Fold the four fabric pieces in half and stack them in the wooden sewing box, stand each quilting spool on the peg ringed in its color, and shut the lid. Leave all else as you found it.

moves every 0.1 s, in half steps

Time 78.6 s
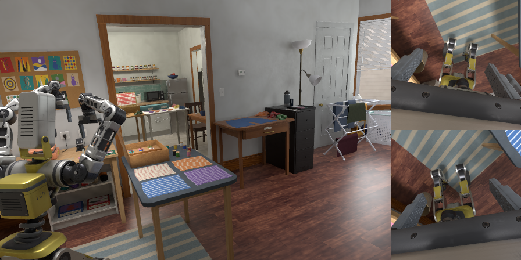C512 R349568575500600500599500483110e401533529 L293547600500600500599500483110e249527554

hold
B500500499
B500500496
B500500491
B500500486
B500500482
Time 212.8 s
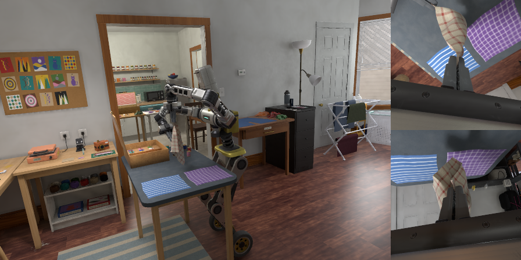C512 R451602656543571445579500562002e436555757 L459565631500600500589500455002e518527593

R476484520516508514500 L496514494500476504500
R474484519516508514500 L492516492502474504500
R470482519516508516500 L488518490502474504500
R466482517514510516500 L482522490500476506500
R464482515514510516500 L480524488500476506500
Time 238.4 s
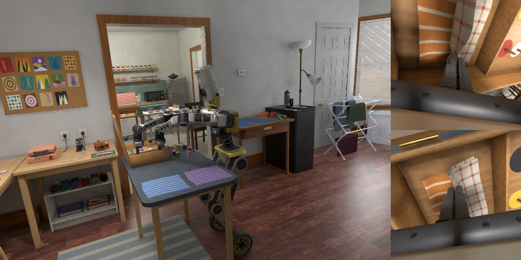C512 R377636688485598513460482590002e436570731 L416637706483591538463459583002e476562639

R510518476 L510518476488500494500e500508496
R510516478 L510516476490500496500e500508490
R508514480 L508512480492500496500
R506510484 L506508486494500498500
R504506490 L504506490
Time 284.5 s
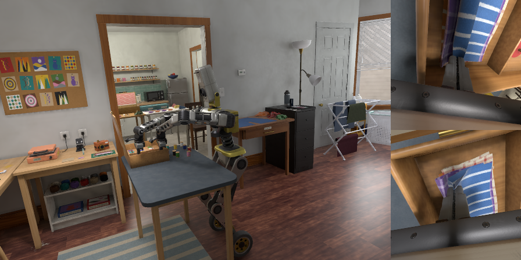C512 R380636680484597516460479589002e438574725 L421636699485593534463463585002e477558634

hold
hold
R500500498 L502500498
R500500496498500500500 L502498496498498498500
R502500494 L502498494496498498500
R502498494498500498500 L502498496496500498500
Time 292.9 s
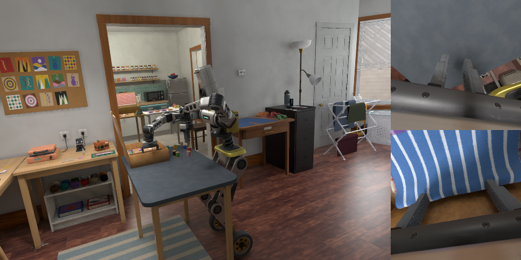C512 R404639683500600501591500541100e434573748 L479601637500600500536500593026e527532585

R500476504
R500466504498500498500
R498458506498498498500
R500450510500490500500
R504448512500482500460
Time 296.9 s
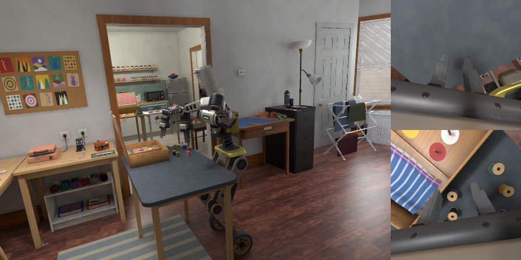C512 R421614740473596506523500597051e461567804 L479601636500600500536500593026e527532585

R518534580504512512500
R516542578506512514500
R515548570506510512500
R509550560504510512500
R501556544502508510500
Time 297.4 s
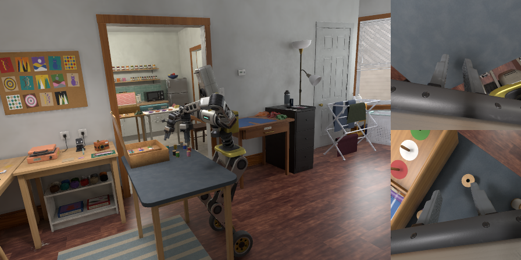C512 R425626760463592513533500594051e480571816 L479601637500600500536500593026e527532585

R495560532502506506500
R494562522
R494562514
R496552508
R498538506
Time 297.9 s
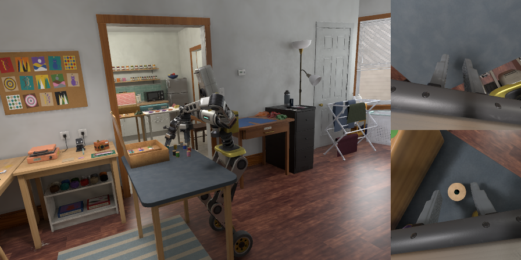C512 R424642766461591515536500593051e481572817 L479601637500600500536500593026e527532585

R500520502
hold
hold
hold
hold
R500500500500500500487
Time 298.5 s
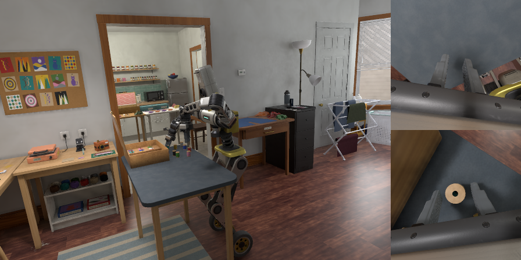C512 R424645766461591515536500593051e481572816 L479601637500600500536500593026e527532585

hold
hold
hold
R500500500500500500492
hold
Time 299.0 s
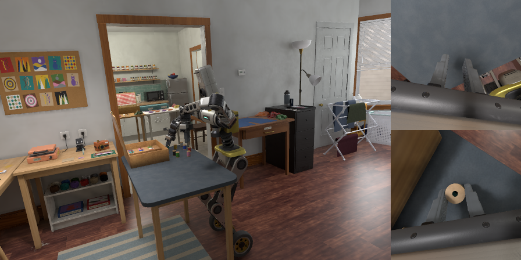C512 R424645766461591515536500593030e481572816 L479601637500600500536500593026e527532585

R500500500500500500490
hold
hold
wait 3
R500484500
R498466500
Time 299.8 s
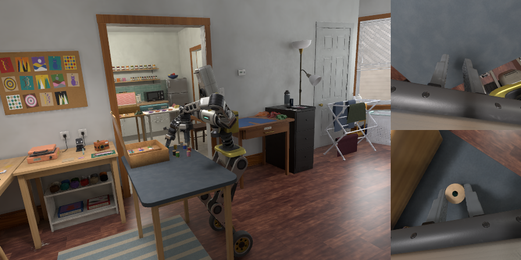C512 R424642766461591515536500593029e481572817 L479601637500600500536500593026e527532585

R498450498
R498438498
R492426496
R484418492
R472420483
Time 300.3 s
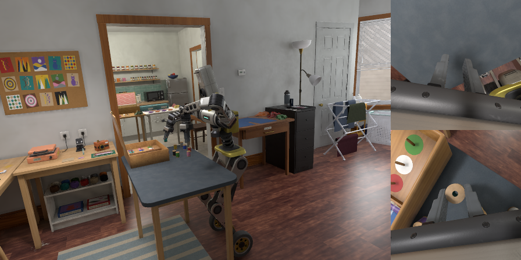C512 R421623765461591515536500593029e483571817 L479601637499600500536500593026e527532585

R460430477
R451452471502500502500
R441474467e439488469
R431488463e435482461 Le500494500
R425494459
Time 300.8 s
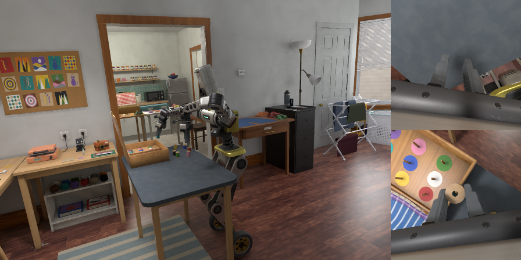C512 R405613755460590516536500593029e467568809 L479601637500600500536500593026e527531585

R421494456
R421498456
R421500458
R421502458e449486441
R419504456e453488439
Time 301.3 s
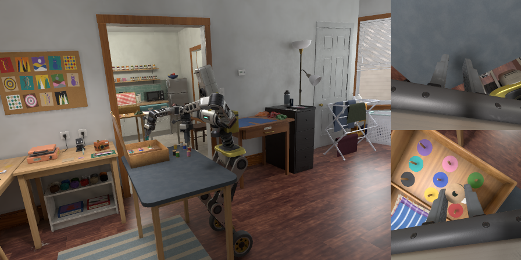C512 R383613743460590516536499593029e450565793 L479601637499600500536500593026e527532585

R417504456
R421508458
R423510461
R429512465
R437516469
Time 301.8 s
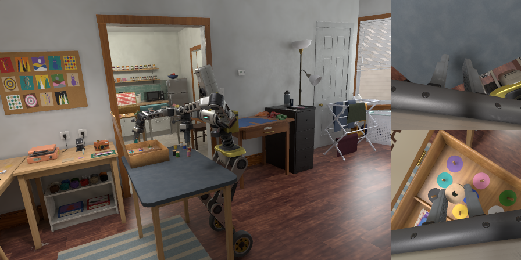C512 R364615733461591516536500593029e439565773 L479601637499600500536500593026e527531585

R446526475
R456536479
R470538487
R482534494
R492522498
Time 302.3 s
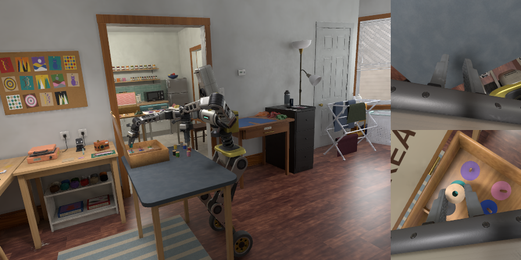C512 R353624728460590516536500593029e435570760 L479601637499600500536500593026e527531585

hold
hold
hold
R500502502
R500506502
R500508502
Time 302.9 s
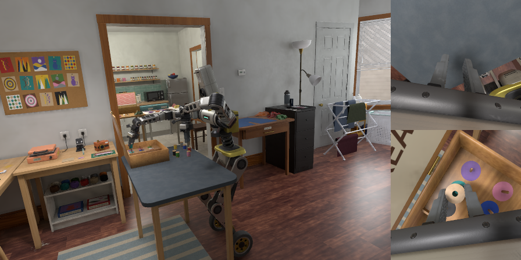C512 R353625728460590516536500593029e435571759 L479601637500600500536500593026e527532585

R500510500
R500510500
R500512500
R500512500
R500510500
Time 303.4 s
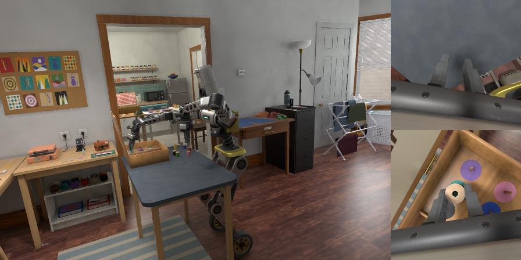C512 R353628728460590516536500593029e435572759 L479601637500600500536500593026e527532585

R500510500
R500512500
R500512500
R500510500
R500510500
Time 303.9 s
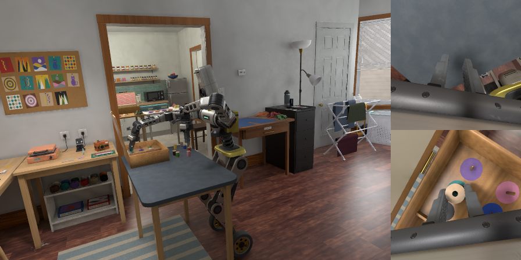C512 R353631728460590516536500593029e435573759 L479601637500600500536500593026e527532585

R500512500
R500510500
R500506500
hold
hold
hold
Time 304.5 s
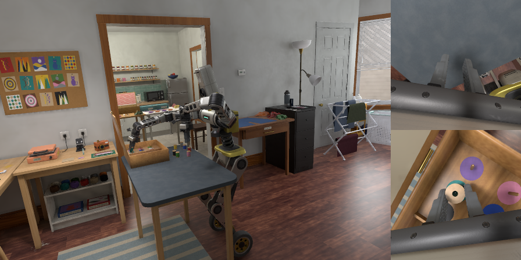C512 R353633728460590516536500593029e435574759 L479601637500600500536500593026e527532585

R500500500500500500510
R500500500500500500504
hold
R500500500500500500503
hold
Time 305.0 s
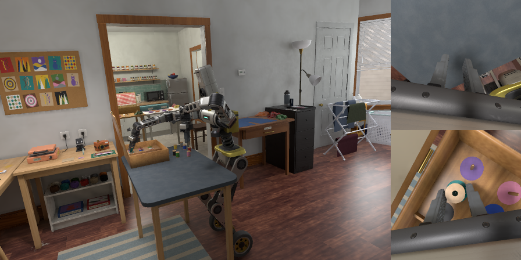C512 R353633728460590516536500593035e435574759 L479601637500600500536500593026e527532585

hold
R500496500
R500486500
R500476500
R502470500
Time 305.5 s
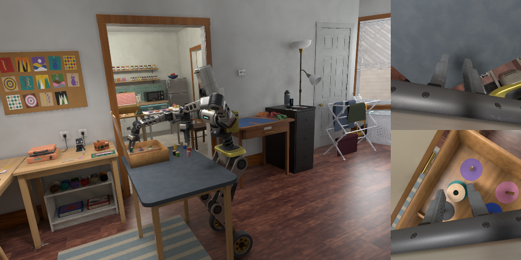C512 R353629728460590516536500593038e435573759 L479601637500600500536500593026e527532585

R506470502
R510472504
R508478504
hold
hold
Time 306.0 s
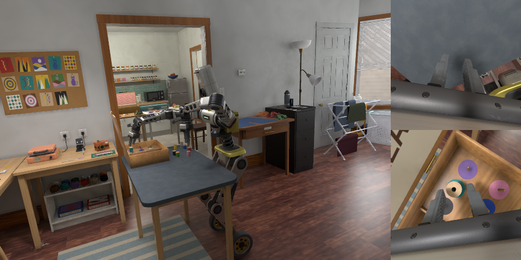C512 R355624729460590516536500593038e436570762 L479601637500600500536500593026e527532585

hold
R514494502500498498510
R530488507500496498500
R546480509498494500500
R558478511498492500500
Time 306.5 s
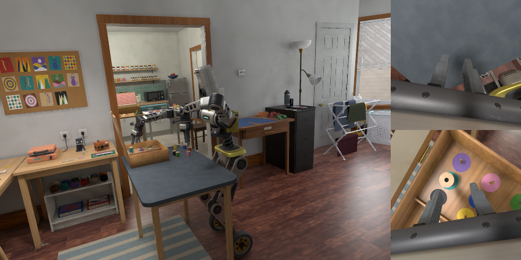C512 R362621730460590513532500595048e438568769 L479601637500600500536500593026e527532585

R570482513500490498500
R576486513500490498500
R582492516500486500500
R586498518500482500500
R588500518500482500500
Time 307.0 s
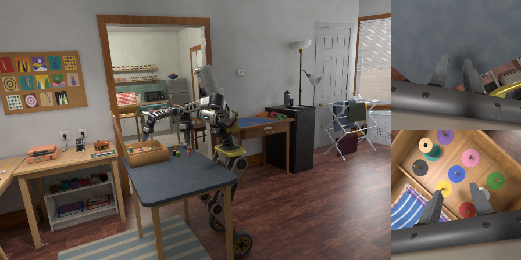C512 R382618734458590509521500598048e447567789 L479601637500600500536500593026e527532585

R588500518500482500500
R588500516500480500500
R588500516500480502500
R584500512500482502500
R578500507500482500500
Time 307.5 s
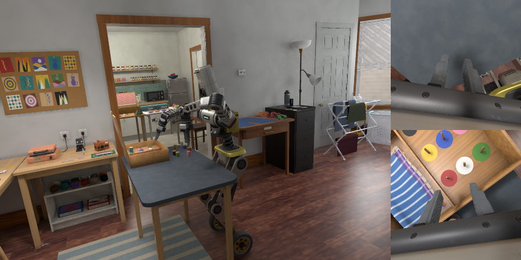C512 R408618739455589500501501600048e460569804 L479601637500600500536500593026e527532585

R572504499500480500500
R568510493500480502500
R564528483500480504500
R561550473500480506500
R545564467500482506500
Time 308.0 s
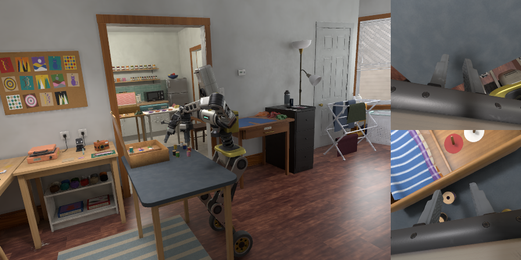C512 R425624736452588492484500599048e468571810 L479601637500600500536500593026e527532585

R529568465498484506500
R513568468498490506500e470514479
R502564476498496506500e468510477
R498550488e480514484
R500536496e490512492
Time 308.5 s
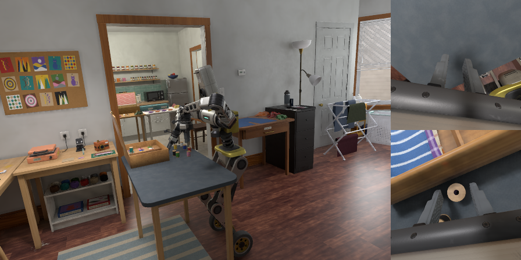C512 R429643728449585487476500597048e461575805 L479601637500600500536500593026e527532585

R500518498
hold
hold
R498500502
R498500502500500500492
R500500502
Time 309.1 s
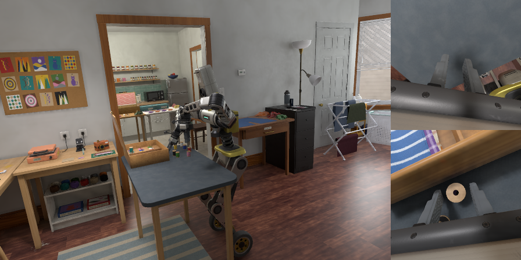C512 R428644728449585487476500597048e461576804 L479601637500600500536500593026e527532585

R500502502
R500502502500500500495
hold
hold
R500500500500500500494
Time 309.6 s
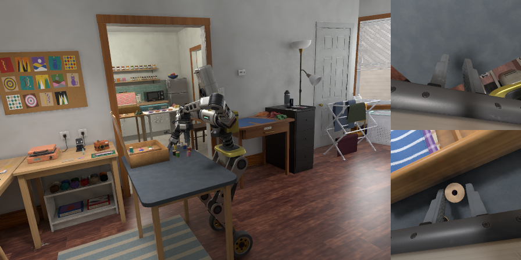C512 R428644729449585487476500597035e461576804 L479601637500600500536500593026e527532585

hold
R500500500500500500490
hold
hold
hold
R500484502
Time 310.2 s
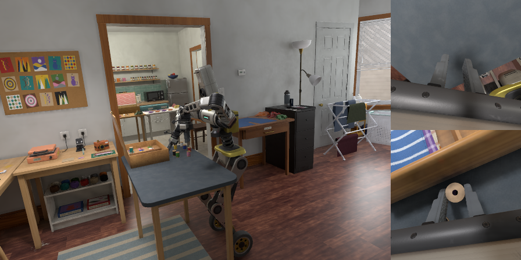C512 R428644729449585487476500597029e461576804 L479601637500600500536500593026e527532585

R500466504
R496450510500504500500
R492438518500508500500
R485432530500512500500
R481430540500518500500
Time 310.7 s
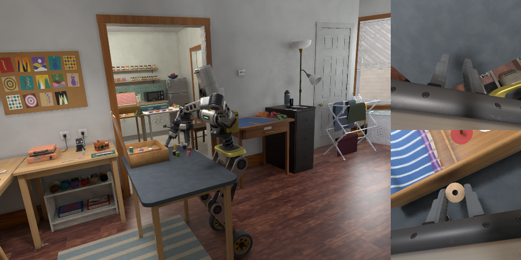C512 R427630733448585490482501598029e467572809 L479601637500600500536500593026e527532585

R477434540500524500500
R475442536502530500500
R471454531502532500500
R467466527500532500500
R458478525500532500500
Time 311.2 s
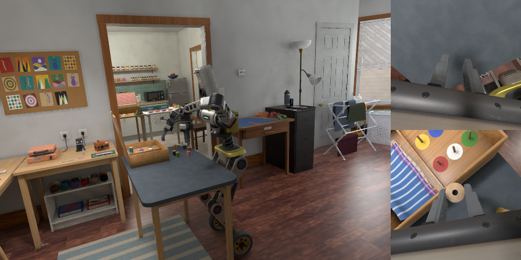C512 R419615743448585504509501600029e468569810 L479601637500600500536500593026e527532585

R446488521500530500500
R432492513500530500500
R422494506502532502500e453486461
R418496502502532502500
R414496500500530502500
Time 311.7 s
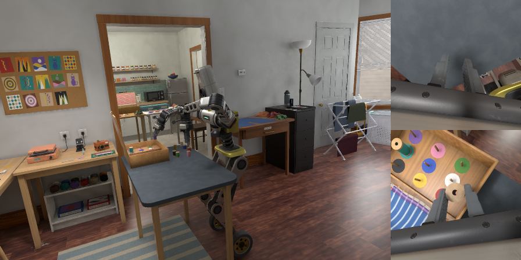C512 R400613746452585520539500592029e457567800 L479601637499600500536500593026e527532585

R414500498500524500500
R414500496500518502500
R412502492500514502500
R410504490500512502500
R408506490500512502500
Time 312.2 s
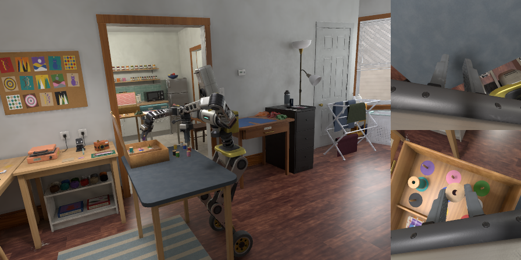C512 R378613745456585528554500584029e445566785 L479601637499600500536500593026e527532585

R408508488500512502500
R412510486500512502500
R420514486500512502500
R434524489
R448534491502502502500
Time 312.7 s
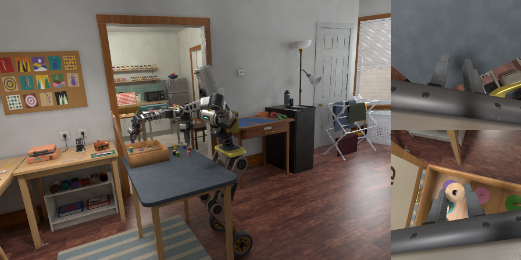C512 R355616741460585533564500577029e436568763 L479601637499600500536500593026e527532585

R464536493
R476534496
R486520498
hold
R500500500
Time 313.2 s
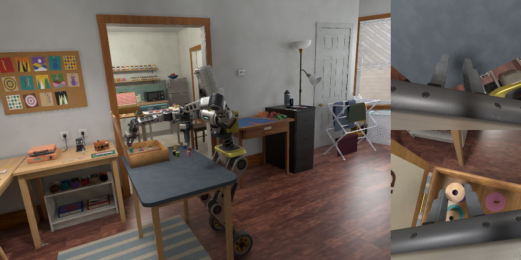C512 R348624740459585534565500576029e434572753 L479601637500600500536500593026e527532585

hold
hold
R500504500
R500506500
R500508500
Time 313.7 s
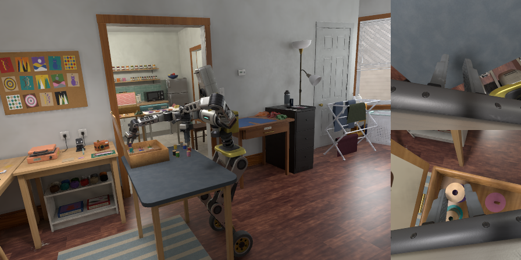C512 R348624740459585534564500576029e434573754 L479601637500600500536500593026e527532585

R500510500
R500512500
R500512500
R500512500
R500510500
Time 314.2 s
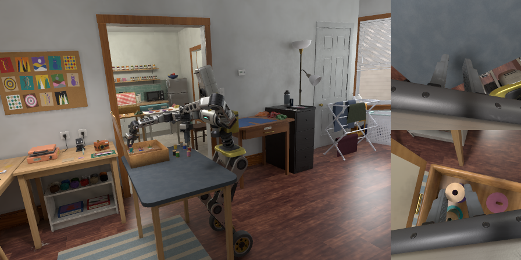C512 R348628740459585534564500576029e434574753 L479601637500600500536500593026e527532585

R500510500
R500512500
R500512500
R500510500
R500510500
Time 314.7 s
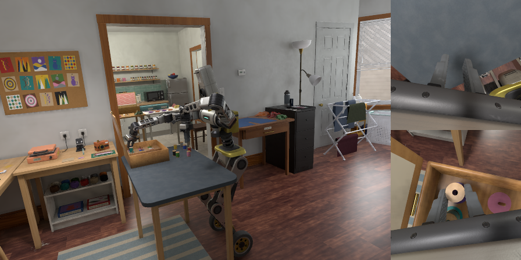C512 R348631740459585534564500577029e434575753 L479601637500600500536500593026e527532585

R500512500
R500508500
hold
hold
R500500500500500500510
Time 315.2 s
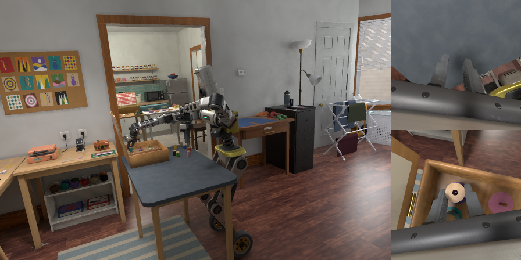C512 R348632740459585534564500577029e435576752 L479601637500600500536500593026e527532585

R500500500500500500504
hold
hold
R500496500500500500504
R500488500
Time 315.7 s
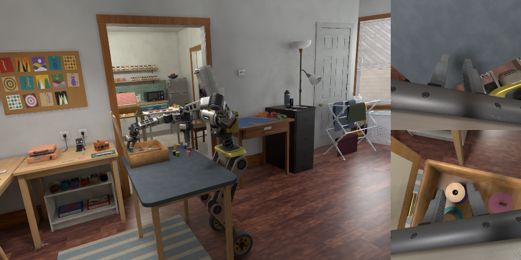C512 R348632740459585534564500577037e435576753 L479601637500600500536500593026e527532585

R502478500
R504472500
R506470500
R508472498
R510478500
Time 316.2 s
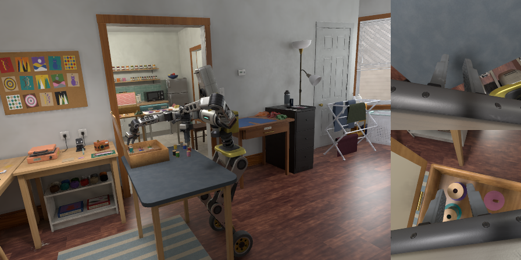C512 R349624740459585534564500577037e435572756 L479601637500600500536500593026e527532585

R506488500
R502496500
hold
hold
R514494498498500498509
R530488495
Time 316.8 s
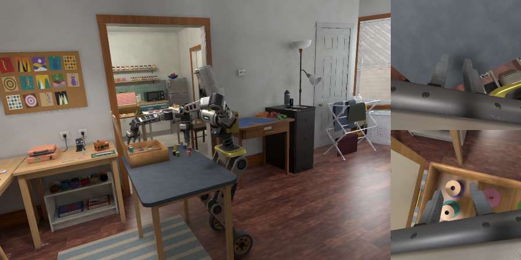C512 R352622740460585533564500577046e435571758 L479601636500600500536500593026e527532585

R548480493498498498500
R564478491496498496500
R576482487496498494500
R582490486496498494500
R586496484496498494500
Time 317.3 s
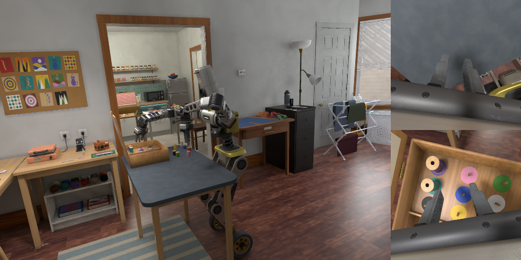C512 R369618737462587530563501578046e439568773 L479601637500600500536500593026e527532585

R590498484496500494500
R592500484
R592502482498500494500
R592502482496500494500
R592502482496500494500e512492520
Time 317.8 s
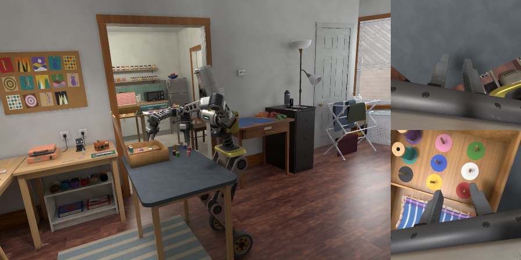C512 R397618732465590527562501578046e443568783 L479601637500600500536500593026e527532585

R592502482
R590500482498500496500
R588500482496500494500
R586502484496500494500
R584506484498500496500
